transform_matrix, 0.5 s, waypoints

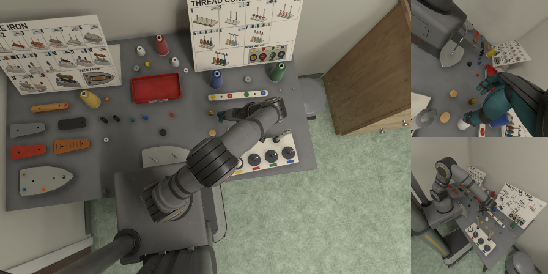R 290 -244 155, 0 0 -100, 39 92 0, 52, tips 12 7 105, 18 71 106, 3 71 105. Base. Camera 64 -116 1095, 19 -3 -98, -15 -99 0
matrix: -0.923 0.385 -0.004 0.290 0.385 0.923 0.001 -0.244 0.004 0.000 -1.000 0.155; gripper: 0.052; thumb: 0.012 0.007 0.105; index: 0.018 0.071 0.106; middle: 0.003 0.071 0.105
base: 0.000 0.000 0.000

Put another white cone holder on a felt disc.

matrix: -0.952 0.305 -0.002 0.357 0.305 0.952 0.000 -0.262 0.002 -0.001 -1.000 0.057; thumb: 0.013 0.007 0.105; index: 0.018 0.072 0.106; middle: 0.003 0.072 0.105
